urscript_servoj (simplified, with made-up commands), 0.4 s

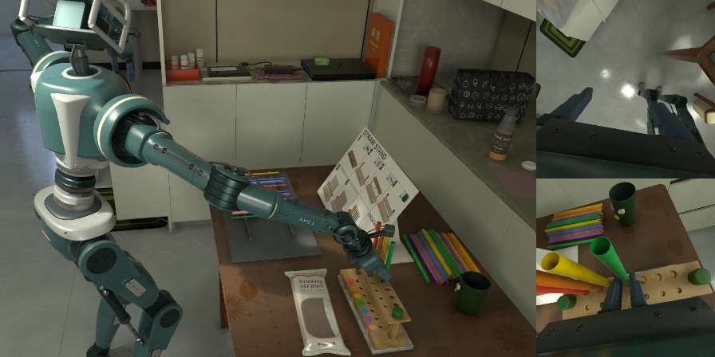R joints 66 84 -94 57 104 -26 0, 442 -756 895, 55 -32 -77, -50 -87 0, 14. L joints 1 103 9 110 106 -95 21, 353 441 1096, 0 0 -100, 0 -100 0, 110. Torso joints 424. Base. Camera -463 -1267 1766, 58 63 -52, 75 -66 4
right: servoj([1.1493, 1.4608, -1.6400, 0.9897, 1.8116, -0.4488, 0.0005])
right: rq_move(223)
left: servoj([0.0253, 1.7938, 0.1560, 1.9143, 1.8429, -1.6626, 0.3712])
left: rq_move(0)
set_torso([0.424])
set_base([0.000, 0.000, 0.0000])

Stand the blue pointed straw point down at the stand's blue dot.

right: servoj([1.1520, 1.5267, -1.6497, 1.1013, 1.7155, -0.4325, 0.0983])
left: servoj([0.0329, 1.7895, 0.1524, 1.9160, 1.8403, -1.6667, 0.3720])
